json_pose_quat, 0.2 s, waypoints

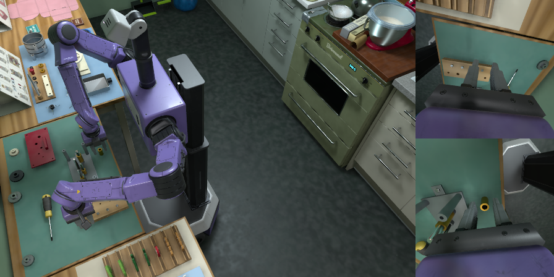R 311 -48 38, 0 0 -100, -100 0 0, 36. L 441 330 140, 0 0 -100, 100 0 0, 29. Base. Camera 289 988 1309, -28 -54 -79, -90 44 1
{"right": {"position": [0.311, -0.048, 0.038], "rotation": [0.001, 0.707, -0.707, 0.000], "gripper": 0.036}, "left": {"position": [0.441, 0.330, 0.140], "rotation": [0.002, -0.708, -0.706, 0.001], "gripper": 0.029}, "base": [0.000, 0.000, 0.000]}

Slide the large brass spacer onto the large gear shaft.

{"right": {"position": [0.311, -0.048, 0.031], "rotation": [0.000, 0.707, -0.707, -0.001]}}
